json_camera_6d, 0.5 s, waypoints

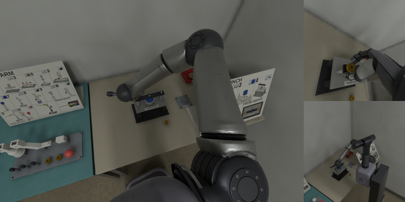R -78 -23 693, 0 51 86, 33 -81 48, 39, tips 12 14 105, 20 65 105, 5 65 105, -8 34 55. Base. Head -24 57. Camera 743, 0 -54 -84
{"arm": {"position": [-0.078, -0.023, 0.693], "rotation": [-0.944, -0.287, 0.166, 0.331, -0.810, 0.483], "gripper": 0.039, "thumb": [0.012, 0.014, 0.105], "index": [0.020, 0.065, 0.105], "middle": [0.005, 0.065, 0.105], "ring": [-0.008, 0.034, 0.055]}, "base": [0.000, 0.000, 0.000], "head": [-0.419, 1.002]}

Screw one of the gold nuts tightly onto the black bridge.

{"arm": {"position": [-0.077, -0.021, 0.692], "rotation": [-0.941, 0.283, -0.186, -0.338, -0.793, 0.507], "gripper": 0.038, "thumb": [0.012, 0.014, 0.105], "index": [0.020, 0.065, 0.105], "middle": [0.005, 0.065, 0.105], "ring": [-0.008, 0.034, 0.055]}, "base": [0.000, 0.000, 0.000], "head": [-0.419, 0.999]}
